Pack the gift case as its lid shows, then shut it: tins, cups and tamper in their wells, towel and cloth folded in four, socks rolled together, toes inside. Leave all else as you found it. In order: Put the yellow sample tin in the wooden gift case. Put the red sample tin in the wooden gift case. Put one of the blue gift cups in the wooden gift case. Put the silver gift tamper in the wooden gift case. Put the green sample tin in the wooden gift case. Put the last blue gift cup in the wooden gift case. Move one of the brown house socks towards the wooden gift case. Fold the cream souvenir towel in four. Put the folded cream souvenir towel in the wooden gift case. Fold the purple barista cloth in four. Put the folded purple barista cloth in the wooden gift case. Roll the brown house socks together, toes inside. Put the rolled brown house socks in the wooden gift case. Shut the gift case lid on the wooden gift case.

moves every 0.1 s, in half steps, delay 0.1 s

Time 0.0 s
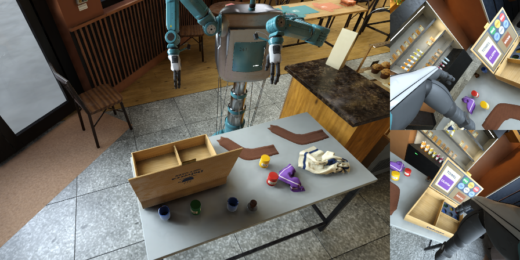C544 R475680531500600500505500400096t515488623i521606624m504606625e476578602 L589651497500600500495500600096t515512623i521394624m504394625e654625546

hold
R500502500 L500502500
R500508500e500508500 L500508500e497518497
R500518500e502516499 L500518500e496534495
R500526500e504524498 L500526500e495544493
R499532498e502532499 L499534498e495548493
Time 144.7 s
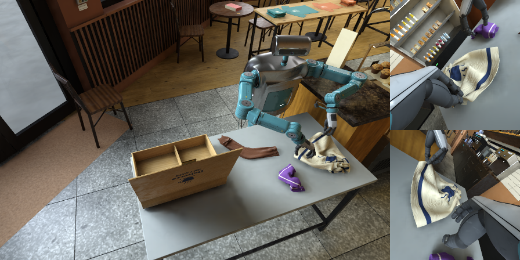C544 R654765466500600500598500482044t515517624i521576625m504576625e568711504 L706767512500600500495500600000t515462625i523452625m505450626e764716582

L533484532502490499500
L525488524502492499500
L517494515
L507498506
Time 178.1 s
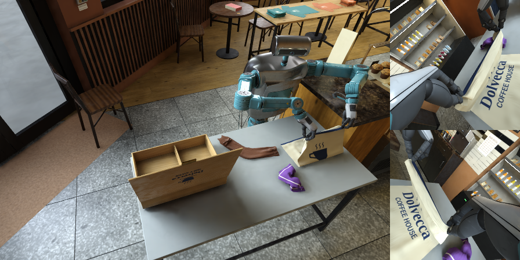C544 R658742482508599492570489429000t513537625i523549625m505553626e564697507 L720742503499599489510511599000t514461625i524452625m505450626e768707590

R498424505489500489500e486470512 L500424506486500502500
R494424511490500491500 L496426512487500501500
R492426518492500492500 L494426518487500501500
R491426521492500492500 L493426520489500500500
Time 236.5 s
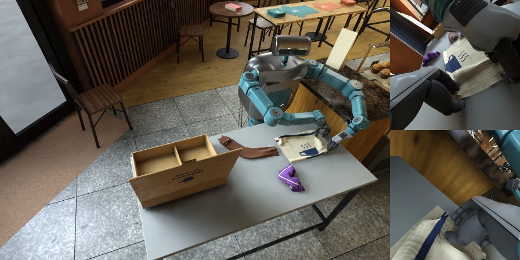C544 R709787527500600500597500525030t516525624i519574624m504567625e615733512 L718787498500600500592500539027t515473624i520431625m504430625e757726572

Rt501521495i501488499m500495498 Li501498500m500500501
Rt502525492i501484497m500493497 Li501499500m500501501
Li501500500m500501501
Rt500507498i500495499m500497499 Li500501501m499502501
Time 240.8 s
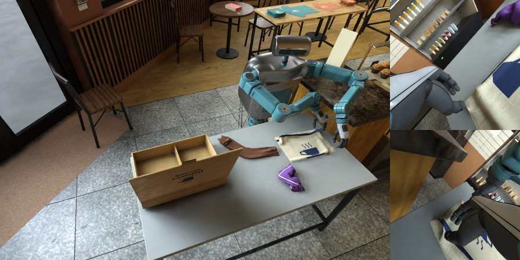C544 R705779535500600500546500411027t515526624i521568625m504568625e630733521 L718774495500600500480500598026t515474624i521433625m505433625e760711574

R509512490500516500500 L498536520500476500500
R506508493500510500500 L497526514500484500500
R502504495500506500500
L499504503
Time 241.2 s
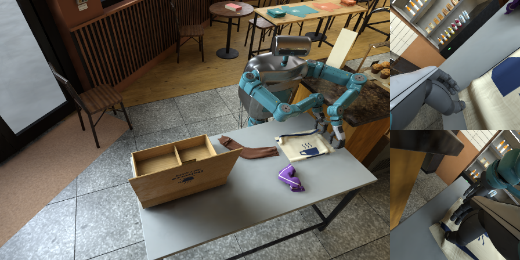C544 R707781533500600500535500406027t515526624i521568625m504568625e632734524 L717781499500600500464500593026t515474624i521433625m505433625e759715573

hold
L500500500500500500500
R500502500
R502504499 L500504500
R502508499 L500510500
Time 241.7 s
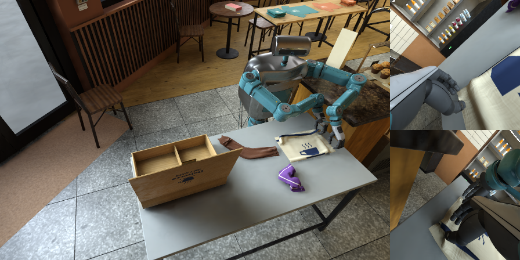C544 R707782533500600500533500406027t515526624i521568625m504568625e633734524 L717782499500600500462500593026t515474624i521433625m505433625e759715573

R503514501 L501514502
R503518501 L501516502e500502500
R503518501 L501518502e497502497
R503518501 L501518502
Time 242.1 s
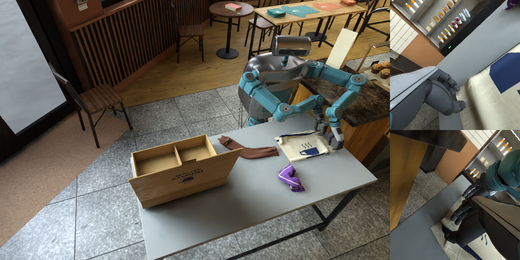C544 R708785533500600500533500406027t515526624i521568625m504568625e633736525 L717785499500600500462500593026t515474624i521433625m505433625e758716573

R503516501 L501516502
R502510499 L503512501
R502508499
Li500499501m499500501
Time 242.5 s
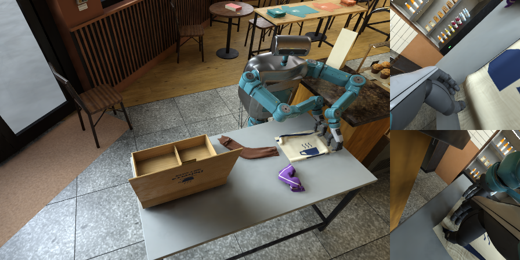C544 R708787533500600500533500406027t514526624i521568625m504568625e633737526 L717787500500600500462500593026t515474624i521433625m505433625e758717573

R500508500
Ri500501500
Rt502502500i500498500m500498500 Lt500498500i500502500m500502500
Rt501504500i500496500m500496500 Lt500496500i500505500m500505500
Rm500496500 Li500505500
Ri500495500m500496500 L501508502t500496500i500505500m500505500
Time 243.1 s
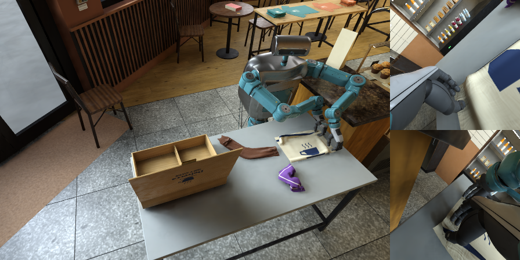C544 R708787533500600500533500406024t514527624i521566625m504566625e633737526 L717787500500600499462501593021t515472624i521436626m504436625e758717573

Rt501504500i500495500m500496500 Lt500496500i500506500m500505500
Ri500495500m500496500 Lt500495500i500506500m500505500
Rt501504500i500494499m500496500 Lt500494500i500507500m500505500
Rt501504500i500493499m500495500 Lt500493500i500508499m500505500
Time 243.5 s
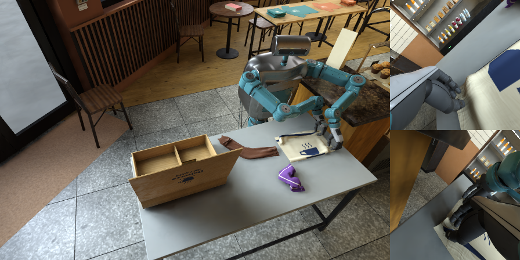C544 R708787533500600500533500406019t514528624i521563626m504561625e633737526 L717787500500600499462501593016t515471625i521440626m504441625e758717573

Rt501505500i500493499m500495500 Lt501493499m500505500
Rt501500500i500494500m500495500 Lt501497499i500502499m500505500
Ri500494500m500495500 Lm500505500
Ri500493500m500495500 Lm500506500
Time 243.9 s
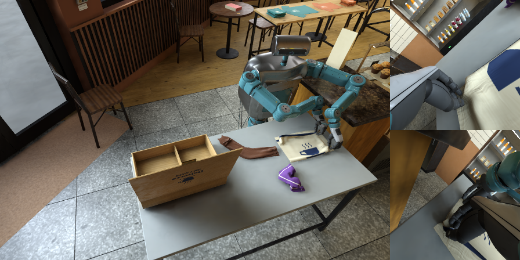C544 R708787533500600500533500406011t514530624i521558626m504555625e633737526 L717787500500600499462500593007t514468625i521446626m504448626e758717573

Ri500492499m500495500 Lt501494498i499503499m500501499
Ri500491498m500495500 Lt502484496i499508497m501503497
Rt501503500i500494498m500499500 Lt503476492i499513495m501505496
Rt502511498i499491497m501498499 Lt503476491i499513494m501506497
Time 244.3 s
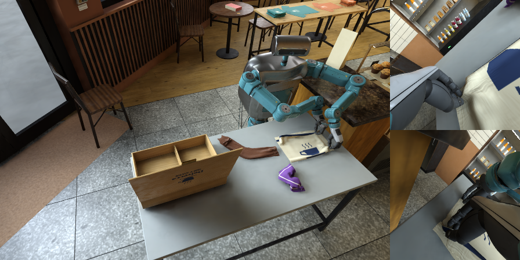C544 R708787533500600500533500406005t514529624i522550626m504549625e633737526 L717787500500600500462500593000t515463624i521450624m504452624e758717573

Rt503520494i498488495m501495497
Rt504525491i498487493m501492496 Li498513494
Lt503486494
Ri499486493 L502504499
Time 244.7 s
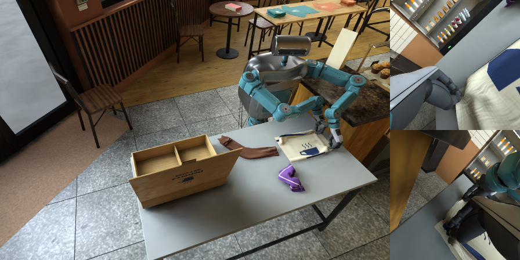C544 R708787533500600501533500406000t515534623i521547624m505546624e633737526 L717788500500600500462500593000t514456621i519451624m505453624e758717573

Rt503522492 Lt504485494
Lm500505497
hold
Lt504484493
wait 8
R500502496 L502500499
R500496496 L502494499
R498486496 L500484500
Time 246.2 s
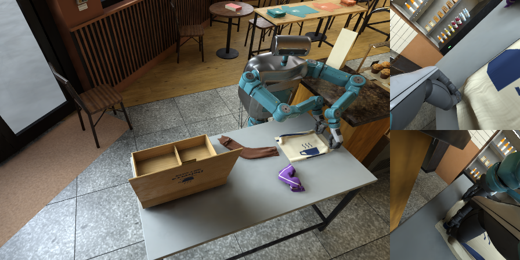C544 R708787533500600500533500406000t515535623i521547625m505546624e633737526 L717787500500600500462500593000t513457622i517450624m505453624e758717572

R497476499 L498474501
R499470498e501480493 L498472501
R498472496 L500472500
R499472498 L500472500
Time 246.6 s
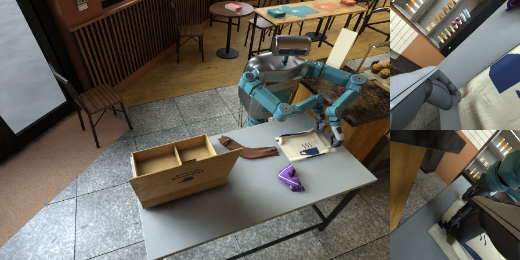C544 R708783533500600500533500406000t515535623i521547625m505546624e633734524 L717783500500600500462500593000t513457622i517450624m505453624e759715573

R499472498 L499470498
R499472498 L499472498
R499474498 L500474500e500480500
R499478498e502480495 L498480501
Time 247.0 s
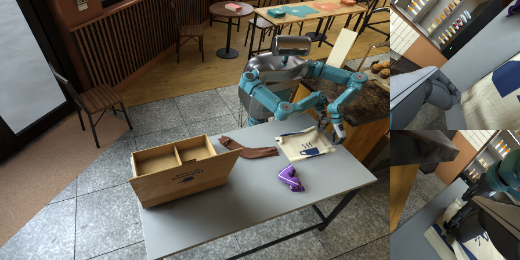C544 R708777532500600500533500406000t515535623i521547625m505546624e633731523 L717777499500600500462500593000t513457622i517450624m505453624e759712573

R499486498e502478495 L500486500t503491497i503509497m499502499
R499494498 L500494500t502499500i503503500m499499501
Lt501505501i503500500m499497501
Lt501504501i501500500m500497501
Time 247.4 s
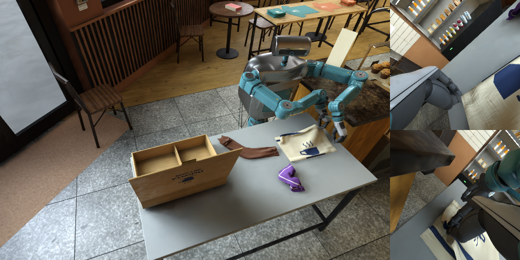C544 R707773532500600500533500406000t515535623i521547625m505546624e633728522 L717773500500600500462500593000t514457622i520449625m504453624e759710574

hold
L499500498
R503504501 L496498495500504500500t501492497i499506498m500503499
R505510502 L492496492500508500500t502484493i498512495m500506497
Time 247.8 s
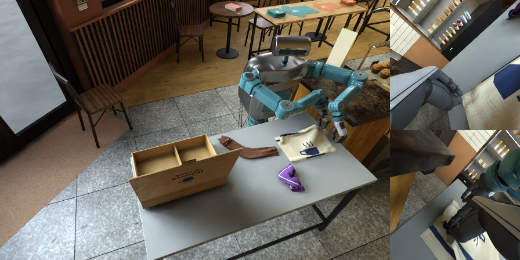C544 R707773532500600500533500406000t515535623i521547625m505546624e633728522 L717773500500600500462500593000t515461623i522449625m504450625e759710573

R509518505 L487494488500512500500t503481492i498513494m501506497
R511524506 L482492483500516500500t502490496i499508496m501503498
R510528504 L481492480500520500500t502499500i501502499m501500500
R510526504 L480492478500520500500t501504501i501499501m500498501
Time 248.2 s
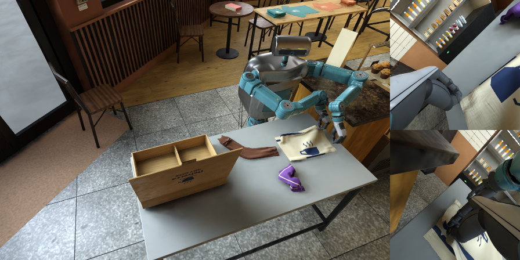C544 R709777533500600500533500406000t515535623i521547625m505546624e635730524 L714772497500600500470500595000t514457622i520450625m504452624e758709572

R509524505 L477494481500522500500i501499501
R506522504 L474496485500524500500
R503520501 L475500487500524500500t501498499i500503498m500501499
R501518502 L475502487500524500500t502488496i499509496m500504498
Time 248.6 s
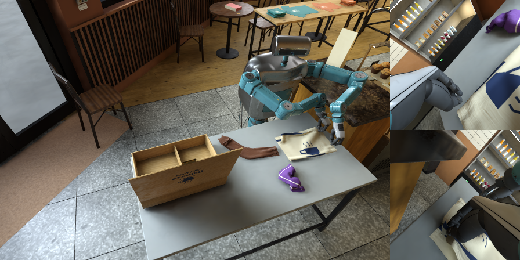C544 R711782533500600500533500406000t515535623i521547625m505546624e636732526 L709771493500600500486500599000t514461622i522449626m504450625e756709570

R501518502 L475500487500524500500t503481492i498513494m500507497
R501518502 L476500488498524501500t502489496i499507497m500504498e492494490
R501514502e499518507 L481500491498518501500t501499499i499502499m501500500e492494492
R500508500e497520508 L487500495500512500500t500504501i500498501m501498501
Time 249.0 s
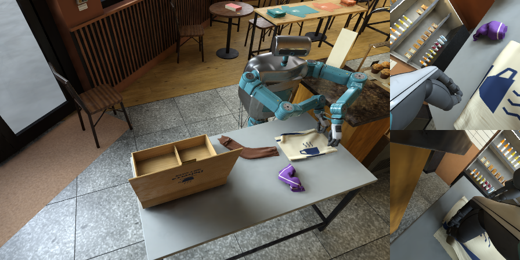C544 R711786534500600500533500406000t515535623i521547625m505546624e636734527 L704771490500600500504500600000t514457621i522451625m503453624e754709568

R500504500 L492500497t500504501
hold
Lt500498499i500503498m500501499
Lt501488496i499509496m500504498
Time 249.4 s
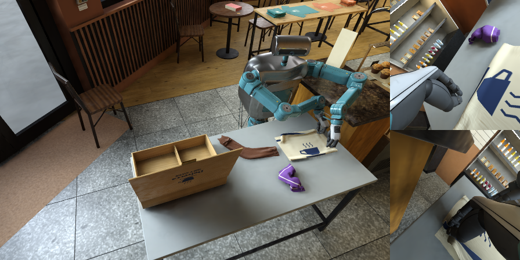C544 R711787534500600500533500406000t515535623i521547625m505546624e635737528 L702771489500600500510500600000t514461622i522449626m504451625e753708567

Lt502481492i498513493m500506496
R499502503t502514495i499493497m499501499 Lt502489496i499507497m500503498
Rt501500499i500512502m499514501 Lt501499500i500502500m500501500
R498502505t500490501i500521501m499519501 Lt501504501i500498501m500499501
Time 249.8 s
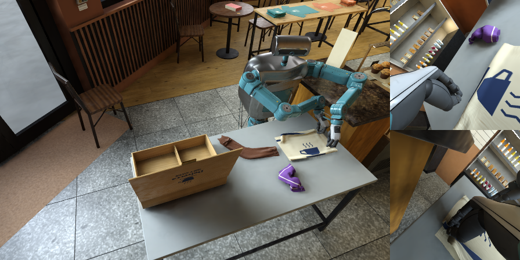C544 R711787534500600500533500406000t515535623i521548625m505548624e635737528 L702771489500600500510500600000t514457621i522451624m504452624e753709567

R498502505t500486502i500521501 Lt500504501
R500500504i500520499m500513501
R499500503t500495500i500514498
R497502503i500510498m500504500 Lt501492498i500506498m501502499
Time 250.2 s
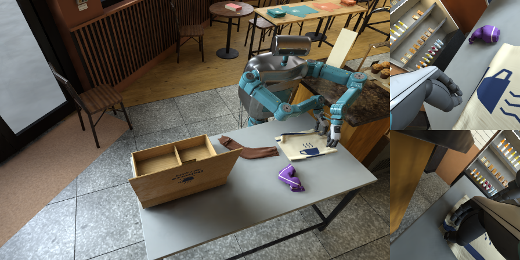C544 R711787535500600500533500406031t515523625i521571625m504568625e635737528 L702771489500600500510500600000t514461622i521449625m504451625e753709567

R498502505i500501500 Lt502484494i499511495m501505497
R500500504i500495501 Lt500502502i500499501m500498501
R500500504t500507499i500498501m500498499 Lt500503502
R499500503t501515497i500495500m500495499
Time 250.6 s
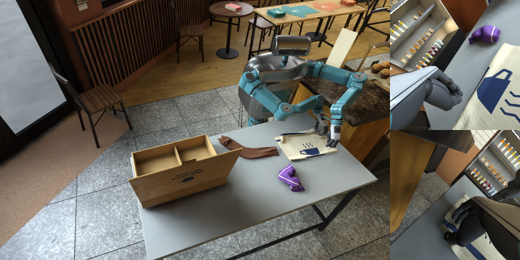C544 R710787536500600500533500406034t515523624i521575624m504570625e635737528 L702771489500600500510500600000t514459622i522450625m505451624e753709567

Rt502522494i500491498m500493498 Lt500499501
Rt502518495i500490498m500494498
Rt500506499i500495500m500496500 Lt501497500
Rt499496502i500501501m500499501 Lt501495498i499505498m500502499
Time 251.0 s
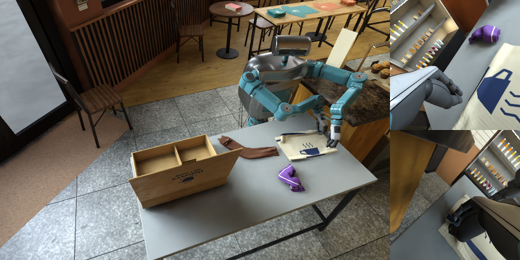C544 R710787536500600500533500406007t517543619i521566623m504564623e635738528 L702771489500600500510500600000t514460624i522449626m504450626e753709567

Rt499494503i500503501 Lt502486494i498511495m500505497
Rt499495503m500499501 Lt503479491i498516493m501508496
Rt500496502i500502501 Lt502488495i499509496m500504498
Rt500497501 Lt502497499i501503499m500501500
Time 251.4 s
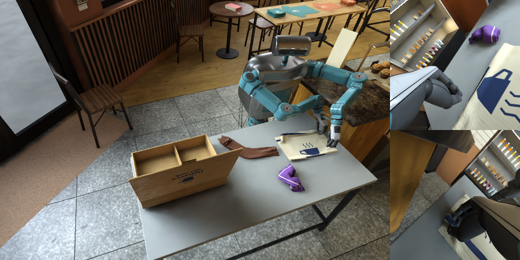C544 R710787536500600500533500406012t516538623i521568624m504562625e635738528 L702771489500600500510500600000t514457623i521451625m505451625e753709567

R500498500 Lt501501500i501501500m500499500
R500496500t500498501i500501500
R500490500t499490501i500499500m500506500 Li500501499
R500480500t500488501i500502500m500509500 Lm500501500
R499474498
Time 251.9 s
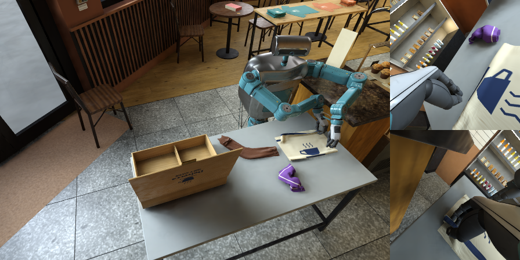C544 R710786536500600500533500406017t515533624i521568625m504563625e636737528 L702771489500600500510500600000t514460623i522450626m504450625e753709567

R495474498500496500500t500495500
R487476499500490500500
R474478500500480500500
R464482502500472500500
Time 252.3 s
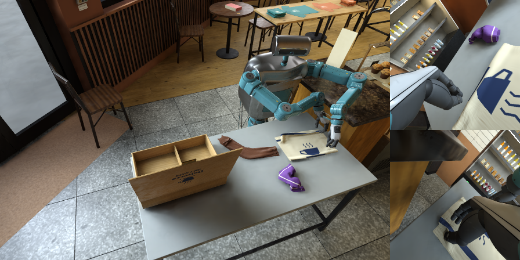C544 R709780536500600500536500407031t515524624i521570625m504571625e634735526 L702771489500600500510500600000t514461624i522452625m504451625e753709567

R458486502500468500500
R456488503500466500500
R455488501501464502500e446486459
R455486501501464502500e445484462
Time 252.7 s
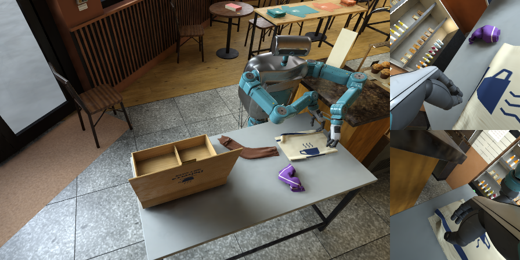C544 R700777536501600500557499418032t515524624i521570625m504571625e624734518 L702771489500600500510500600000t514461624i522452625m504451625e753709567

R455488501500466500500e443488467
R456490503500466500500
R457492500501464502500 Lt500498499
R460494497501464502500 Li500498500
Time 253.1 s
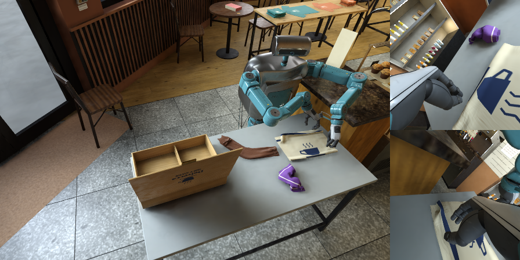C544 R691774537500600499576499435032t515524624i521570625m504571625e612731510 L702771489500600500510500600000t514461624i522452625m504451625e754709567

R462496496500466500500
R462496496502466499500 Lt501498499
R462496496502468499500
R468498496500472500500
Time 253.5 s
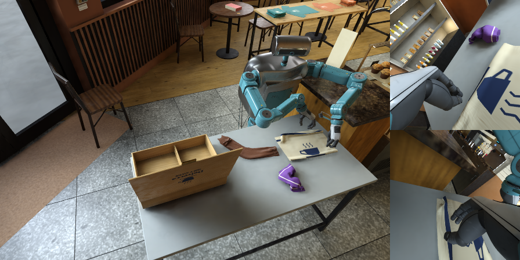C544 R682773536500600500591500457032t515524624i521570625m504571625e598730506 L702771489500600500510500600000t514461623i521452625m504451625e754709567

R478500498501480502500
R487500499501488502500
hold
hold
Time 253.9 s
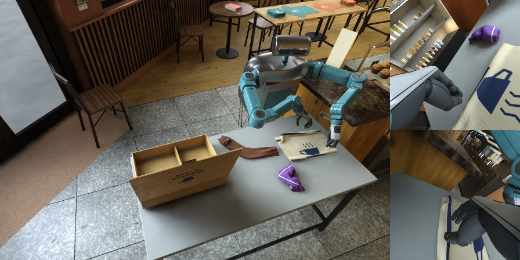C544 R677773536500600500596500472032t515524624i521570625m504571625e590729504 L702771489500600500510500600000t514461623i521452625m504451625e754709567

hold
R500500500500500500500
Rt500498500i500502500m500501500e499492498
R500502500500496500500t500497500i500503500m500503500
R499506498500490500500t500497500
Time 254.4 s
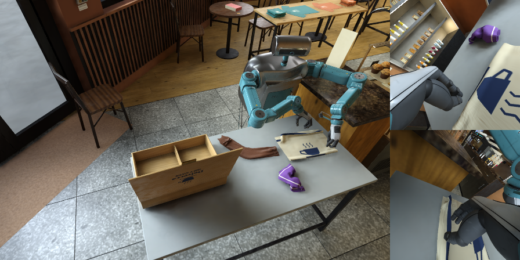C544 R677773536500600500596500473032t515523624i521571625m504571625e590728504 L702771489500600500510500600000t514461623i521452625m504451625e754709567

R496510495500480500500
R495514493500472500500
R495518493500468500500
R495518493500468500500
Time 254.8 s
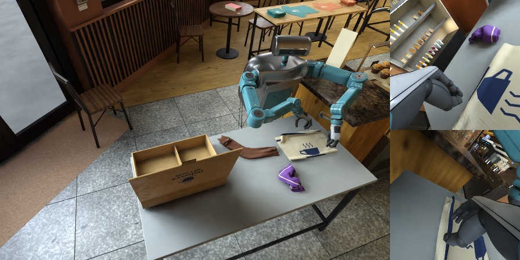C544 R676775535500600500599500486038t515521624i521573625m504574625e587728504 L702771489500600500510500600000t514461623i521452625m504451625e753709567

R493518494500468500500
R493518494500468500500
R495518493500470500500
R497516493500472500500
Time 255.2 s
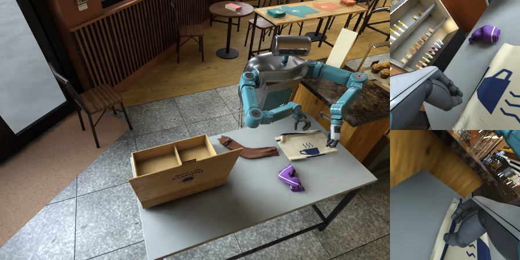C544 R675779534500600500599500510038t515521624i521573625m504574625e583727504 L702771489500600500510500600000t514461623i521452625m504451625e754709567

R496516495500482500500 Li501498500
R497518499500492500500
R498520501500496500500
R499520498
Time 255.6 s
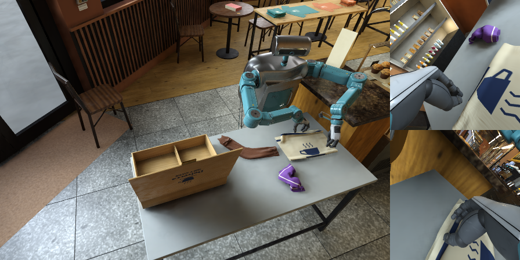C544 R674783533500600500597500524038t515521624i521573625m504574625e583728504 L702771489500600500510500600000t514461623i522452625m504451625e754709567

R499518498e500502500
R499518498
R499514498
R499510498
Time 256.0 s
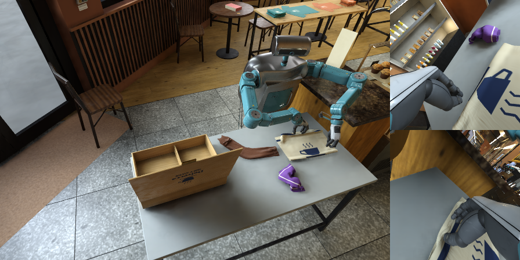C544 R674787533500600500597500525037t515521624i521573625m504574625e583729504 L702771489500600500510500600000t514461623i522452625m504451625e754709567

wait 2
Rt500501500i500499500m500499500
Rt500505500i500496500m500496500
R500506500
Ri500496500m500496500
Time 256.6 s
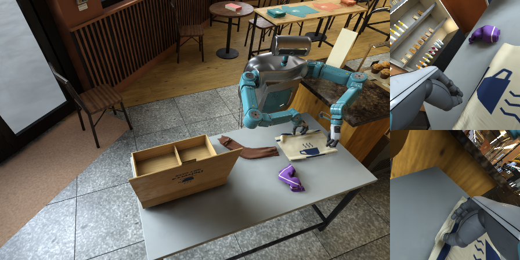C544 R674787532500600500597500525036t515521624i521572625m504572625e583730504 L702771489500600500510500600000t514461623i522452625m504451625e754709567

Rt500504500i500496500m500496500
Rt500504500i500496500m500496500
Rt500504500i500496500m500496500
Rt500505500i500496500m500496500
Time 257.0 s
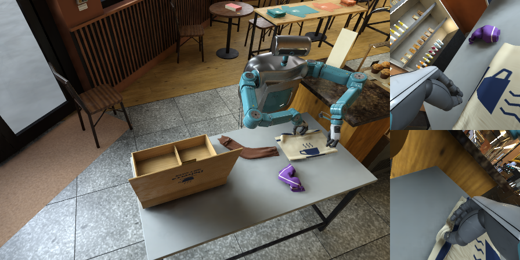C544 R674787532500600500597500525028t515524624i521568625m504567625e583730504 L702771489500600500510500600000t514461623i522452625m504451625e754709567

Rt500505500i500496500m500496500
Rt500505500i500495500m500496500
Rt500506500i500495500m500495500
Rt500506500i500495500m500495500
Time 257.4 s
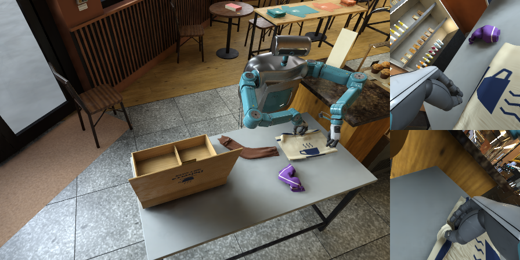C544 R674787532500600499597500525020t515528625i521563625m504563625e583730504 L702771489500600500510500600000t514461623i522452625m504451625e754709567

R498508501t500506500i500495500m500495500
Rt500507499i500495500m500495500
Rt500503499i500494500m500495500
Ri500494500m500495500
